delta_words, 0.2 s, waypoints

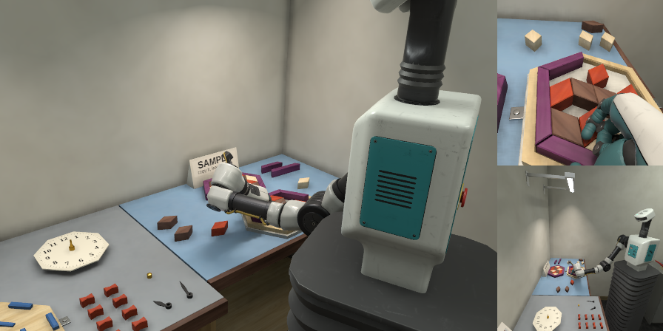R 26 691 1258, -11 88 46, 98 1 22, 16, tips 18 25 107, 17 69 108, 6 43 69, -10 40 61, -22 40 55. Base. Camera 730, 1 39 92, 100 -2 0

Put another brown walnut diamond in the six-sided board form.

R left 1 up 3 tipaway 0 open 1t499498500i500503499m500501503r500501502l501499503 B500500500
